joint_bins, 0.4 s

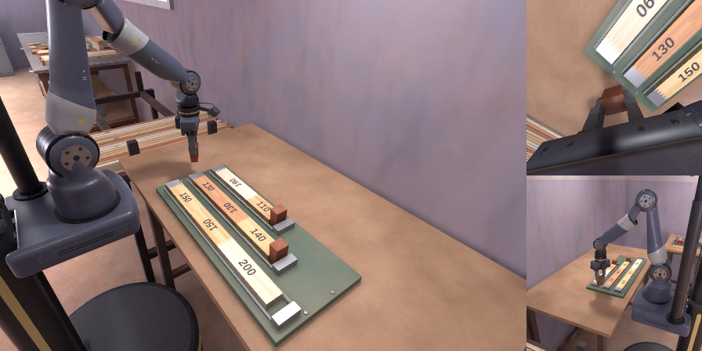R joints -7 22 109 0 48 38, 402 45 113, 1 0 -100, -51 -86 -1, 35. Torso joints 526. Base. Camera 45 -805 590, 51 66 -54, 80 -60 2

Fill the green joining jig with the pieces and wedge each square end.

184 121 137 128 126 105 57 128 128 128 128
